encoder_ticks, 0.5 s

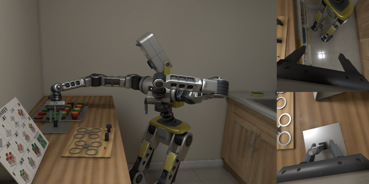R joints 92 51 -99 49 -59 70 -60, 598 -392 53, 28 38 -88, 79 -61 -1, 45. L joints 128 55 -111 108 -42 96 -93, 329 199 205, -35 -24 -91, -58 82 0, 110. Torso joints 364. Base. Camera 1274 923 607, -71 -66 -24, -68 73 4
3093,2627,919,2608,1372,2841,1365,45,3499,2677,790,3276,1570,3141,992,110,364,0,0,2048

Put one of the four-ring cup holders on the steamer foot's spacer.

3226,2611,939,2590,1340,2977,1427,45,3499,2677,790,3276,1570,3140,992,110,364,0,0,2048
